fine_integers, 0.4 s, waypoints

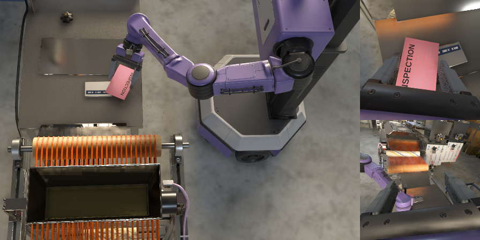R 541 -154 1039, 36 91 -18, 90 -29 33, 94. L 605 119 637, 30 63 -72, 91 -43 0, 76. Camera 585 917 2195, -11 -38 -92, -99 6 9
54122,-15404,103949,-14934,-14340,-15770,9400,60487,11919,63697,-21853,-13879,-8862,7580

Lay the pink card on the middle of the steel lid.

54108,-15394,103959,-14933,-14338,-15775,9400,66083,6424,64195,-25810,-8470,-10443,7506
